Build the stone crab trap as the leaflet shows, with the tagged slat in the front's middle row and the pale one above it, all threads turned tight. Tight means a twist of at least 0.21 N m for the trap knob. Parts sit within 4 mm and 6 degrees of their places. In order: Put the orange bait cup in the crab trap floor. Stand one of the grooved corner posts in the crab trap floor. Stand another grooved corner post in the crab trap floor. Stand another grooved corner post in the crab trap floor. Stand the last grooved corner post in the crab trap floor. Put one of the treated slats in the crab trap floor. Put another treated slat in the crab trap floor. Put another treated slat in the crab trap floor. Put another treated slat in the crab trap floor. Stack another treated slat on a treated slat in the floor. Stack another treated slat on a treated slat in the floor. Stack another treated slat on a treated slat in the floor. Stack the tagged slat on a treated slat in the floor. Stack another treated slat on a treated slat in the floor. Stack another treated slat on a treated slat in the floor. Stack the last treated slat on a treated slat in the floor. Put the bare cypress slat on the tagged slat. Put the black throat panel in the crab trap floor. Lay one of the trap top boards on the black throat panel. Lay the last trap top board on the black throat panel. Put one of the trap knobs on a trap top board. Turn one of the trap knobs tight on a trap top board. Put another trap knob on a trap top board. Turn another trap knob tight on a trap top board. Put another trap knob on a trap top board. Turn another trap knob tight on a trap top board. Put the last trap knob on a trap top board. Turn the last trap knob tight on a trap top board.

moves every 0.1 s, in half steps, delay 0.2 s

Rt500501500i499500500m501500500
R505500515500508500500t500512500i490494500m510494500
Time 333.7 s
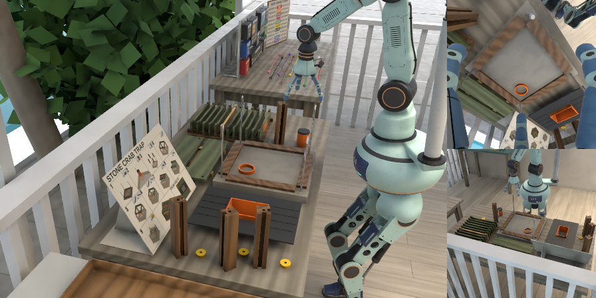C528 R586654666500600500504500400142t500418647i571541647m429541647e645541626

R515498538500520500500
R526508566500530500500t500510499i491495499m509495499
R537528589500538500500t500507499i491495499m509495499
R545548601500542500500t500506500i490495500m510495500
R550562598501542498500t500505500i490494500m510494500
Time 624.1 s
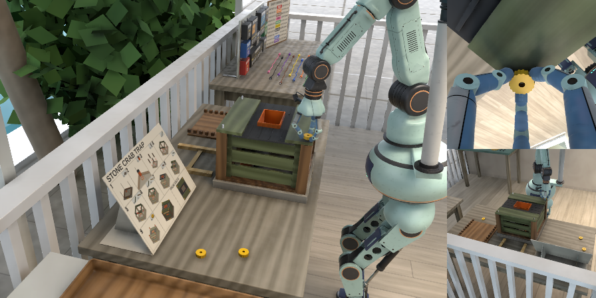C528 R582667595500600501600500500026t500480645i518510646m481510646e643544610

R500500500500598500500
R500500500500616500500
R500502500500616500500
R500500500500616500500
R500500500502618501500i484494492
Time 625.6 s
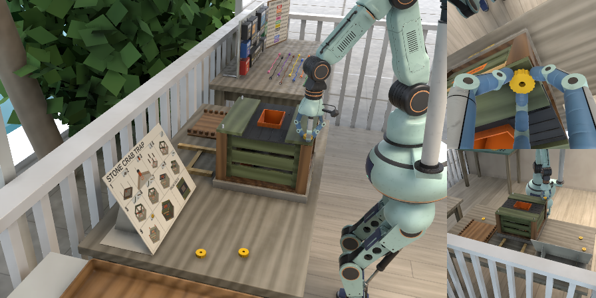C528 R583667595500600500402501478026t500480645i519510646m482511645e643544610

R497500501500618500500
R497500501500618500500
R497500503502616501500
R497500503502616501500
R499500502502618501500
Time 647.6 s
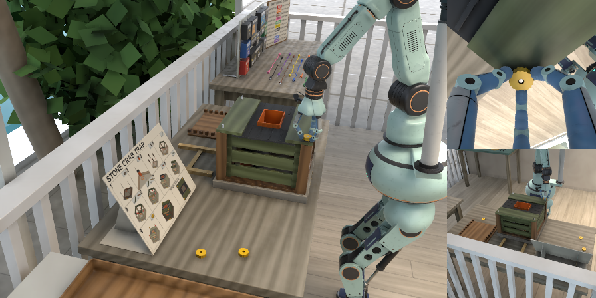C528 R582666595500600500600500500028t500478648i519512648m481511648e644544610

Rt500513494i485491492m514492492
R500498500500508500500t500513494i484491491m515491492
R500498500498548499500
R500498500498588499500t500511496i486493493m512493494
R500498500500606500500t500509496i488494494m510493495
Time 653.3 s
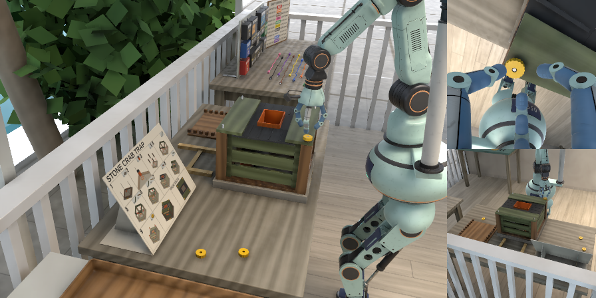C528 R581657600500600500533500595046t500469646i527516646m473516646e649542611

R466500622500474500500
R467506620502476501500
R465508624503476499500
R466510622503478499500
R465512624502478501500
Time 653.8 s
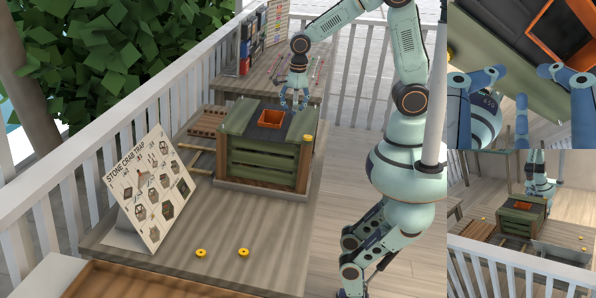C528 R572655632500600499509501600046t500469646i527516646m473516646e644544617

R471514622502478501500
R474516623502476501500
R478518624502476501500
R484522625502476501500
R492524626504476501500
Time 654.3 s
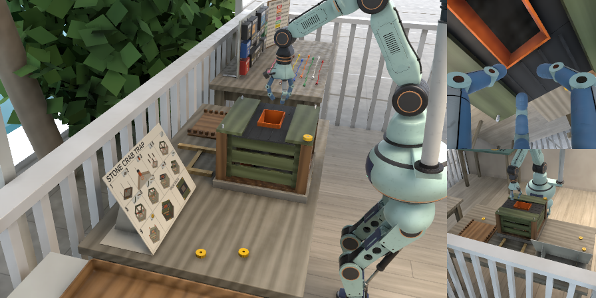C528 R564658666501600499487501599046t500469646i527516646m473516646e631551629

R500526624504476501500
R507530622502476501500
R515534622502476501500
R525538619502478501500
R533542615502478501500
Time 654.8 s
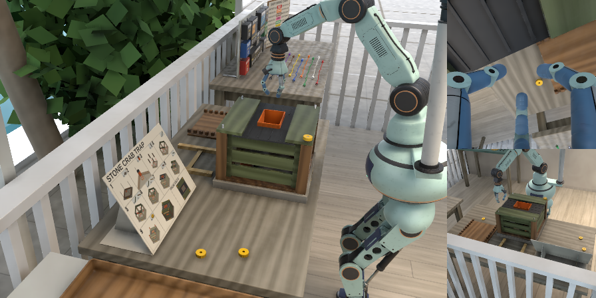C528 R563664699500600500465500594046t500469646i527516646m473516646e623563647

R540546614502476501500
R541556606502474501500
R539570599502474501500
R535584588502474501500
R530596573502474501500
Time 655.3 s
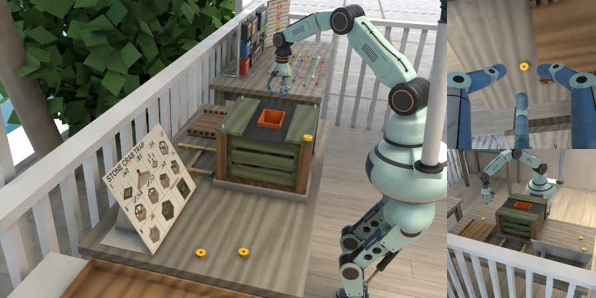C528 R573677730500600500444500583046t500469646i527516646m473516646e622578666

R523608558502474501500
R517618545502472501500
R512620530502474501500
R507618516502478501500
R502598505502484501500
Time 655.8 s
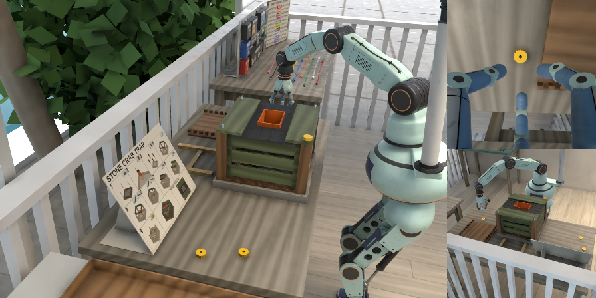C528 R580705747500600500425500566046t500469646i527516646m473516646e622600681

R500572500502492501500
R499540497
hold
hold
R500500500
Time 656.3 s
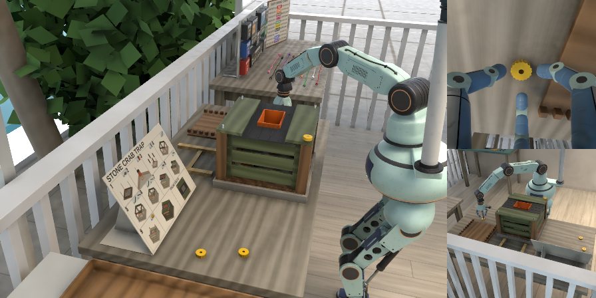C528 R580724748500600500419500559046t500469646i527516646m473516646e621616686

hold
R500508500
R499518502
R499524502
R500524500
R500522500
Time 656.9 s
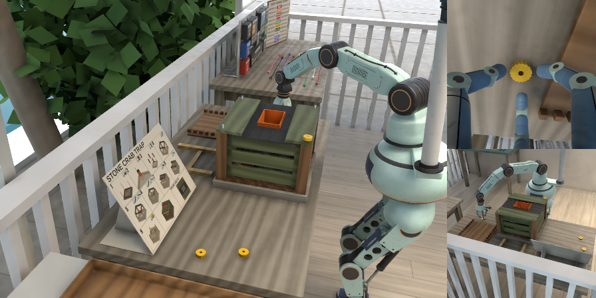C528 R580726749500600501419499559046t500469646i527516646m473516646e620618686

R500520500
R500514500
hold
hold
Rt500503500i498498500m502498500
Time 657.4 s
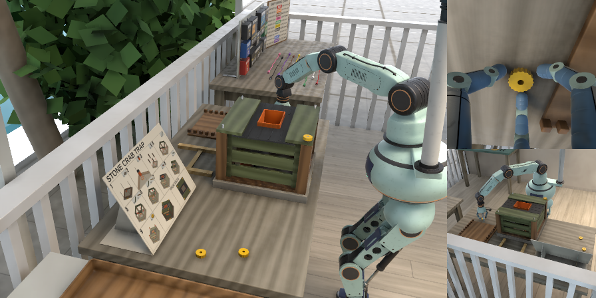C528 R580731749500600500419499559046t500469646i527516646m473516646e620623687

Rt500511500i490494500m509494500
hold
Rt500511500i490494500m510494500
Rt500507500i493496500m507496500
Rt500504498i494497497m505497497
Rt500508495i487493492m512493493
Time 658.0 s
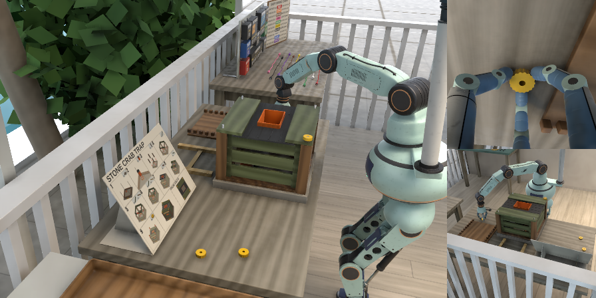C528 R580732749500600501419499559028t500479647i520511647m480511647e620623687

Rt500513492i482489488m517490489
R500498500i483490490
R500488500t500512494m516492491
R500474500m516493492
R500466500
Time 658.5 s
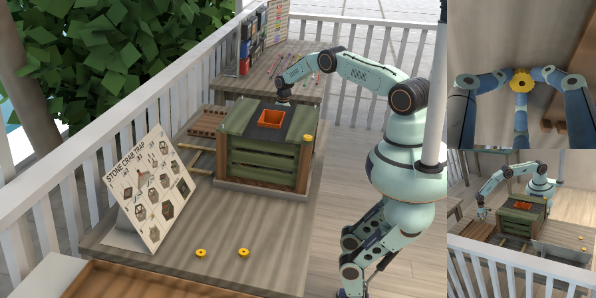C528 R580731749500600501419499559026t500480646i518510646m481510646e620622687

R500466500
R500478500
R500492500
hold
hold
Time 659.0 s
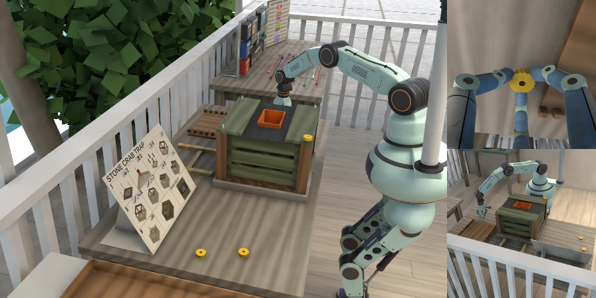C528 R580724749499600501419499559026t500480646i519510646m482510646e620616686

R500476500
R500448500
R500420500
R500402500
R500394500
